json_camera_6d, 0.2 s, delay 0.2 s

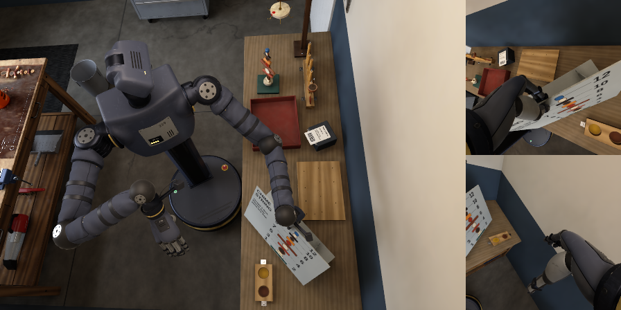R -179 259 1072, 11 38 92, 43 82 -39, 96, tips 15 -12 123, 21 106 124, 4 106 125, -13 107 122, -28 104 102. L 232 287 1305, -16 61 78, -71 47 -52, 0, tips 15 -40 124, 23 -51 125, 6 -53 125, -10 -42 56, -22 -41 51. Camera 2424, -12 -38 -92
{"right": {"position": [-0.179, 0.259, 1.072], "rotation": [0.897, -0.437, 0.069, 0.427, 0.815, -0.391], "gripper": 0.096, "thumb": [0.015, -0.012, 0.123], "index": [0.021, 0.106, 0.124], "middle": [0.004, 0.106, 0.125], "ring": [-0.013, 0.107, 0.122], "little": [-0.028, 0.104, 0.102]}, "left": {"position": [0.232, 0.287, 1.305], "rotation": [0.686, 0.635, -0.355, -0.709, 0.474, -0.522], "gripper": 0.000, "thumb": [0.015, -0.040, 0.124], "index": [0.023, -0.051, 0.125], "middle": [0.006, -0.053, 0.125], "ring": [-0.010, -0.042, 0.056], "little": [-0.022, -0.041, 0.051]}}

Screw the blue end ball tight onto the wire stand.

{"right": {"position": [-0.179, 0.259, 1.072], "rotation": [0.897, -0.436, 0.069, 0.427, 0.815, -0.392], "gripper": 0.096, "thumb": [0.015, -0.012, 0.123], "index": [0.021, 0.106, 0.124], "middle": [0.004, 0.106, 0.125], "ring": [-0.013, 0.107, 0.122], "little": [-0.028, 0.104, 0.102]}, "left": {"position": [0.203, 0.246, 1.324], "rotation": [0.470, 0.792, -0.390, -0.853, 0.295, -0.430], "gripper": 0.000, "thumb": [0.019, -0.071, 0.108], "index": [0.019, -0.035, 0.118], "middle": [0.004, -0.037, 0.116], "ring": [-0.010, -0.042, 0.056], "little": [-0.022, -0.041, 0.051]}}
